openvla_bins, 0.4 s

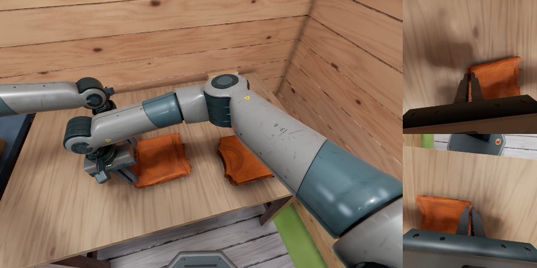R -231 155 635, 15 59 79, -95 30 -4, 7. L -269 36 730, 15 58 80, 95 -30 3, 7. Base. Camera 1440, 0 -63 -78

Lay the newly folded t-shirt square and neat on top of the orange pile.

140 110 108 128 126 129 11 140 110 109 126 127 129 9 128 128 128
